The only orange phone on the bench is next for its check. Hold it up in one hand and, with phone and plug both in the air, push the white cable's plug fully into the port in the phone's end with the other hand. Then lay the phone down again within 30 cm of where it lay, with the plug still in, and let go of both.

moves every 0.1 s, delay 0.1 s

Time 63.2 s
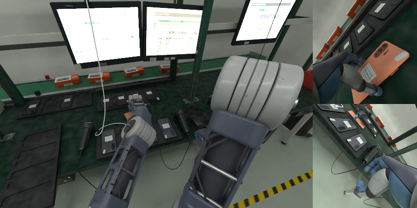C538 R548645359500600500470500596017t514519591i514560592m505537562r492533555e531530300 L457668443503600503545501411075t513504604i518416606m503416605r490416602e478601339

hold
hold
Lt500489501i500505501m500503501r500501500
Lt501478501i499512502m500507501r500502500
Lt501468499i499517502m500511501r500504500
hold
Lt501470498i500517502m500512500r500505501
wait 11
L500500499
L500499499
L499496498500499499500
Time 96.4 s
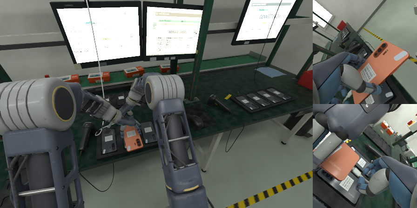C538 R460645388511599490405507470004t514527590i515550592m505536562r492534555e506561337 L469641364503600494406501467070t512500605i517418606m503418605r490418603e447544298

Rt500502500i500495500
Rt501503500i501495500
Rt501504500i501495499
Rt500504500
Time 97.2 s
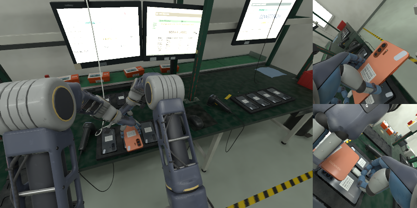C538 R460645389511599490405507470000t515531592i517543593m505536562r492534555e506561337 L469641364503600494406501466070t512500605i517418606m503418605r490418603e447544298

Rt501511493i501489492m500500498r500500498
R501499497t502518488i503483486m500500497
Rt503522484i504480482r500500498
R501499496m500500497r500500498
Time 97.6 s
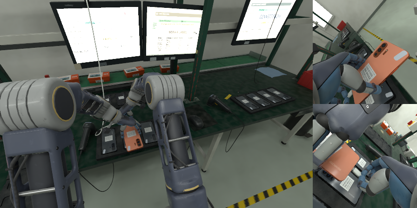C538 R460645388511599490405507470000t515532591i516543592m505536560r492534553e506561337 L469641364503600494406501467070t512500605i517418606m503418605r490418603e447544298

R501499496i505481482r500500498
R501499497m500500497r500500498
Rt504519486i505481482r500500498
Rt506515490i503486487m500500497r500500498
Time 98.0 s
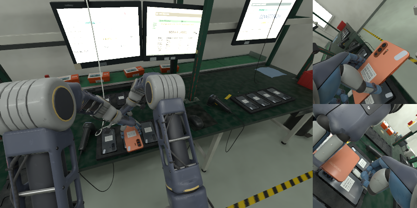C538 R460645388511599490405507470000t511539587i517537588m506536557r492534551e506561336 L469641364504600494406501467070t513500605i518418606m503418605r490418603e447544297

Rr500500498 Lr499505501
Rt507515491m500500498r500501498
Rt504495505i498509506m500500502r500501501
Rt504494504m500500505r500500503
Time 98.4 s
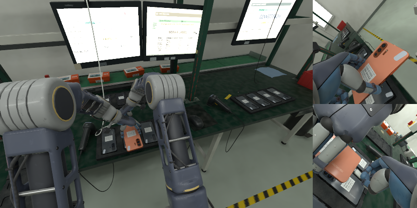C538 R460646387511599490405507470000t510541586i518533586m506536554r492535548e507560336 L469641364503600494406501467070t512500605i517418606m503418605r489417603e447544298

Rm500500506r500499505
Ri500505502r500499504
Rt504497502i500505502m500500503r500500503
Rt504496502i500506502r500500502
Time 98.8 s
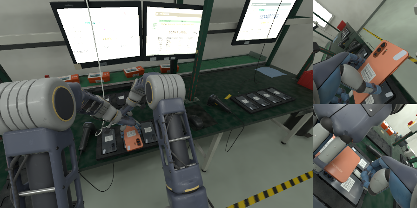C538 R460645387511599490405507470000t510538588i517538589m506536560r492534554e507560336 L469641364503600494406501466070t512500605i517418606m503418605r489418603e447544298

hold
Ri501505502
Rt504497501i501503502
Rt503498500i501503501m500500499r500500499
Rm500500498r500500498
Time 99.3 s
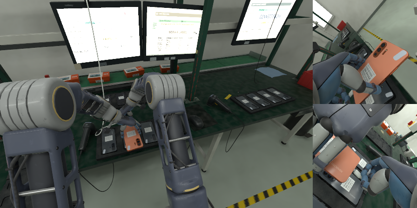C538 R460645387511599490405507470000t511535590i518542591m506536561r492534555e507560336 L469641364503600494406501466070t512500605i517418606m503418605r489418603e447544298

Rm500500498r500500497
R500498500t501503499i500498499m500500498
R500496501t503510494i502491494m500500498r500501498
R499495503t504515490i503487490m500500497r500500498
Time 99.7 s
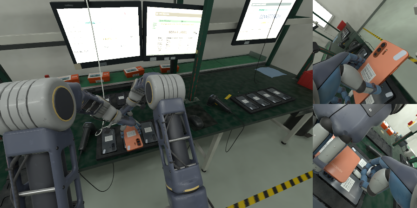C538 R460645387511599490405507470000t512535589i518543591m506536559r492534552e507560336 L469641364503600494406501467070t512500605i517418606m503418605r489418603e447544298

R498496504t503510494i503491494r500500498
Rt503505497i503495497m500500497r500500498
Rt502500500i502500500r500500498
Rm500500498r500501498
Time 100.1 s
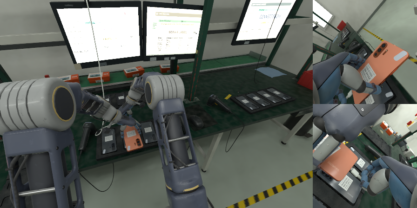C538 R460644389511599490405507470000t512536589i517542590m506536556r492534550e506561337 L469641364503600494406501467070t512500605i517418606m503418605r489418603e447544298

Rt501499500m500501499r500501499
Rm500501501r500501501
Rt501498500i500502500m500500502r500500502
Rt500492501i499508501m500500505r500499504
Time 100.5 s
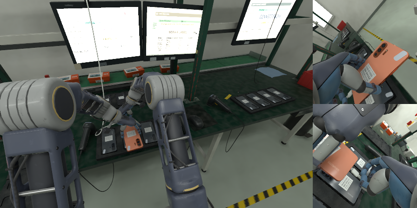C538 R460644389511599490405507470000t512535589i518543591m506537554r492535548e506561337 L469641364503600494406501467070t512500605i517418606m503418605r489418603e447544298

Rt500487502i498513501m500500505r500499505
Rt500488501i498512501m499500505r500499505
Rt501493500
Rt501498500i499502500m500500502
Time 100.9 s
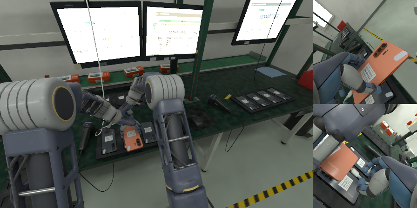C538 R460644389511599490405507470010t512524590i517555592m505537560r492534554e506561337 L469641364503600494406501467070t512500605i517418606m503418605r489418603e447544298

Ri499500500
Rt501501500
Ri499499500
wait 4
R501501499500503500500
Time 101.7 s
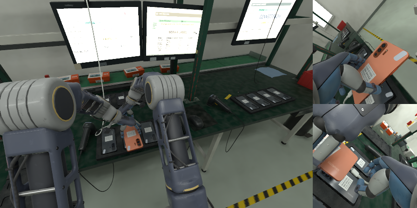C538 R460644389511599490405507470012t514522590i515556592m505537562r492534555e506561337 L469641364503600494406501467070t512500605i517418606m503418605r489418603e447544298

R502504500501505500500 Lt501460494i500523501r501504500
R503505500501506501500
R502504499501506501500
R501501499501504500500
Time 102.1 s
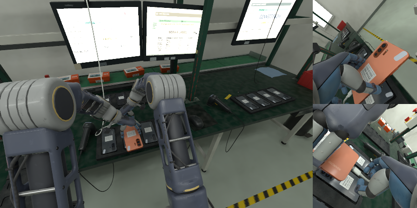C538 R460646389509599490403507477012t514522590i515556592m505537562r492534555e507561336 L469641364503600494406501466070t512500605i518418606m503418605r489417603e447544298

Lr500506501
hold
hold
Rt500504501i500495500
hold
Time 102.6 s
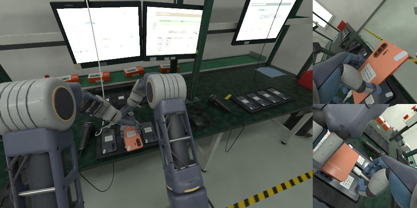C538 R460646389509599490402507480012t514522590i515556592m505537562r492534555e507560336 L469641364503600494406501466070t512500605i518418606m503418605r489418603e447544298

R501500499t500504500i500495500
Ri501495500
Rt500502500
Rt500498500i500499500
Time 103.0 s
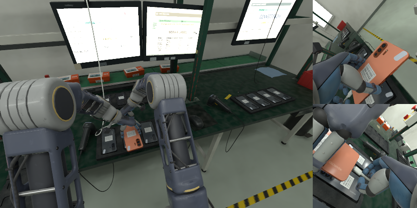C538 R461647389509599490402507480003t514527591i515549592m505537562r492534555e507560336 L469641364503600494406501467070t512500605i518418606m503418605r489418603e447544298

Rt501504498i501494497m500500499r500500499
Rt500503500i500499500m499500500r499500500
Rt500504500r500500501
Rt500502499i500497499r500500501
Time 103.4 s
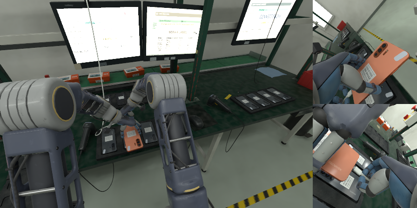C538 R461647389509599490402507479000t515530590i516547591m505537562r491534555e507560336 L469641364503600494406501467070t512500605i518418606m503418605r489417603e447544298

Rt501508496i502490495m500500498r500500498
Rt502511493i503487492m501500497
Rt501509495i502490494
Rt501508497i502492496m500500497r500500498
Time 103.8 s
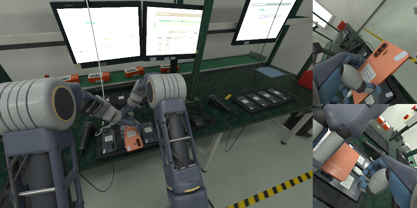C538 R461647389509599490402507479000t515531590i516545591m505537559r491534554e507560336 L469641364503600494406501467070t512500605i518418606m503418605r489417603e447544298

Rt500506497i501493497r500500498
Rt500505498i501494498m500500497r500500498
Rt500504498i501495498r500500498
Rt500503499i501496499m500500498r500500498
Rt500502499i501497499r500501498 Lt502460495r501505500
Rm500500501r500501500
R501498497t500502499i500498499m500500502
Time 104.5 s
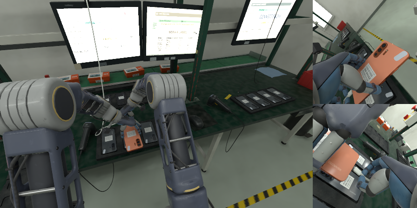C538 R461647389509599490402507479000t515530591i516544592m505537555r491534550e507560336 L469641364503600494406501467070t512500605i518418606m503418605r490417603e447544298

R501498496m500500503r500500502
R501498496t500501499m500500503r500500502e497497497
R501499496i500498499r500499502
Rm500500502r500499502 Lt501460494r500506501
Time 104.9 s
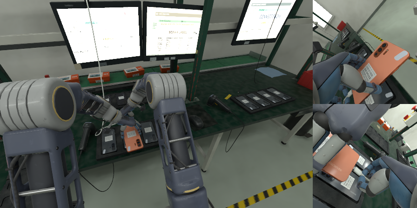C538 R455642393509599490402507481000t514530590i516545592m505537559r491535552e501555339 L463636368503600494405501468070t513501605i518418606m503418605r490418602e440540302

Rt500501500 L500499500
Rr500500501
Rm500500501
Rr500500501
Rm500500501
R501499498
R501499497
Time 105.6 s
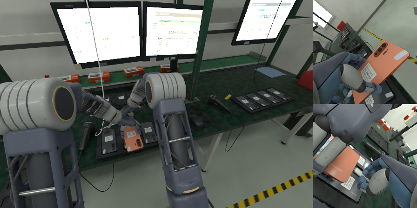C538 R455642393509599490402507480000t514530590i516545592m505536561r491534554e500554339 L463637369503600494405501468070t514501605i518418606m503418605r490418603e440540303

R501498496
R501498495
hold
hold
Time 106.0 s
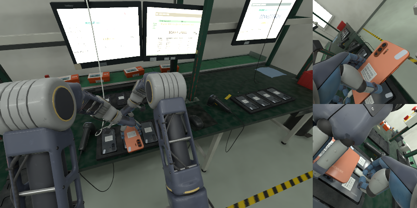C538 R455642392509599490402507481000t513530590i516545592m505536561r491534554e500554338 L463637368503600494405501468070t515500605i518418606m504418605r490418603e440540303

Lt498460494r500505500
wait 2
R502499496501498501500
R502499495503496501500 Lt497460494r500506501
R502499494503495501500
R501499494503496501500
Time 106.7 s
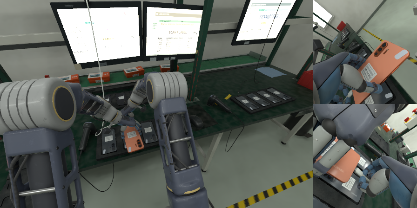C538 R455642391509599493403507478000t513530591i516545593m505536561r491534554e501553338 L464637368504600494405501468070t515500605i518418606m504418605r490418602e441540303

R501499495502497501500
hold
Lt495460494r500505500
hold
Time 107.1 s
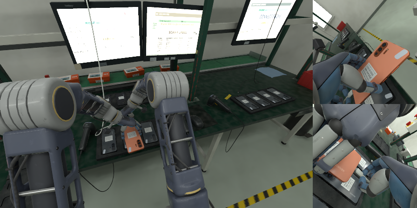C538 R455641391508600496404506474000t512530591i515546593m505536561r491534554e502552337 L464637368504600494405501468070t515500605i519418606m504418605r490418602e441540303

hold
R502500494501499501500
R503500492502498501500 Lt495460494m500514500r500506501
hold
R502499495501499500500
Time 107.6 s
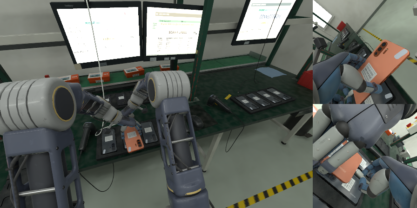C538 R456642390507600498404506473000t510529591i515546593m505536561r491534554e502552337 L464637368504600494405501468070t515500605i519418606m504418605r490418602e441540302

R501499496500499500500
hold
hold
R500500495
R500500493
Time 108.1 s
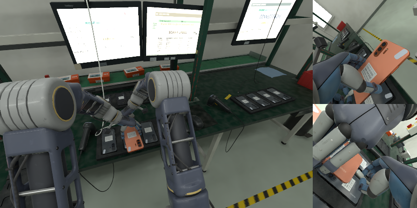C538 R456642390507600498404506472000t510528591i515546593m505536561r491534554e502551336 L464637368504600494405501468070t514500605i519418606m504418605r491418602e441540303

hold
hold
hold
hold
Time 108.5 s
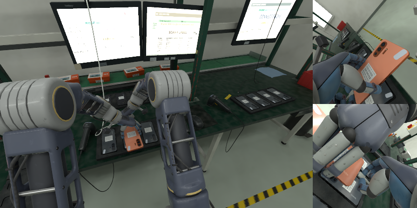C538 R456642389507600498404506472002t512527592i515547593m505536561r491534554e502551336 L463637368503600494405501468070t513500605i518418606m504418605r490418603e440540303

R500498500
R499498501
R499498501
hold
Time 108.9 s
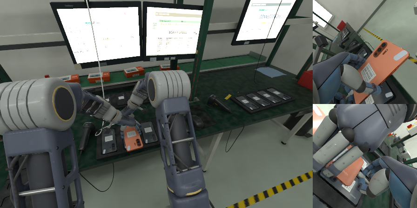C538 R456641389507600498404506472002t512527592i515547593m505536561r491534554e502551336 L463637369503600494405501467070t512500605i518418606m504418605r490418602e440540303

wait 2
Rt501502499i500498499
Rt500501500i500499500
Rt500498500i500502500
Rt500496500i499504500
